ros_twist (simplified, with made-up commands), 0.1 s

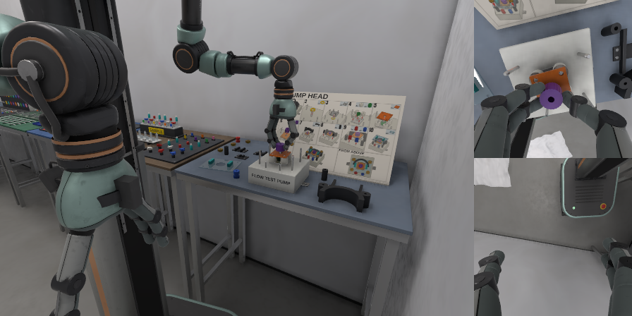R 182 -290 137, 0 0 -100, 0 100 0, 126, tips 0 -75 146, 12 74 147, -12 74 147. L 293 314 126, 0 0 -100, 88 -48 0, 21, tips 0 19 145, 12 -18 146, -12 -19 146. Base. Camera 392 -471 374, -28 89 -35, 95 30 -2

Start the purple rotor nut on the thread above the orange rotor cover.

right_twist: {linear: {x: 0.000, y: 0.000, z: 0.000}, angular: {x: 0.00, y: 0.00, z: 0.00}}
right_gripper: {position: 0.126}
right_thumb: {thumb_x: 0.000, thumb_y: 0.000, thumb_z: 0.000}
right_index: {index_x: 0.000, index_y: 0.000, index_z: 0.000}
right_middle: {middle_x: 0.000, middle_y: 0.000, middle_z: 0.000}
left_twist: {linear: {x: 0.005, y: 0.003, z: -0.016}, angular: {x: 0.00, y: 0.00, z: 0.00}}
left_gripper: {position: 0.006}
left_thumb: {thumb_x: 0.000, thumb_y: 0.000, thumb_z: 0.000}
left_index: {index_x: 0.000, index_y: 0.000, index_z: 0.000}
left_middle: {middle_x: 0.000, middle_y: 0.000, middle_z: 0.000}
cmd_vel: {linear: {x: 0.000, y: 0.000}, angular: {z: 0.00}}
